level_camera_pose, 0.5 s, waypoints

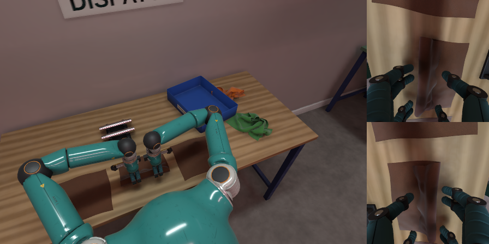R -125 925 586, -4 99 11, 39 12 -91, 55, tips 0 -37 145, 12 35 146, -12 35 147. L -220 921 549, -5 99 11, -40 -12 91, 56, tips 0 37 145, 12 -36 147, -12 -35 147. Base. Camera 977, 1 72 69, 100 -1 0
R469731396496599511539512409055t500500500i500500500m500500500 L445730387495599511460488591056t500500500i500500500m500500500 B500500500

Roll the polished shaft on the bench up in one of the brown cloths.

R469738396497600509539509408056m500501500 L445738387496600509460490591056
